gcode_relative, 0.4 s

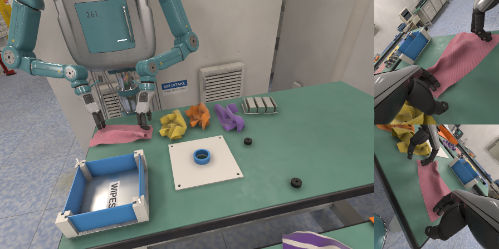R 290 -108 19, -12 -5 -99, 93 36 -13, 40, tips 15 19 124, 21 74 125, 4 75 125. L 353 98 19, -13 5 -99, -93 33 14, 40, tips 15 -19 124, 21 -75 125, 4 -74 125. Base. Camera 1102 175 503, -81 10 -57, 18 98 -8

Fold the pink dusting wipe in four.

T1 G91 G1 X0.0 Y0.0 Z0.0 A0.0 B0.0 C0.0 S41.0
T2 G91 G1 X-27.1 Y2.1 Z1.3 A0.0 B0.0 C0.0 S40.2
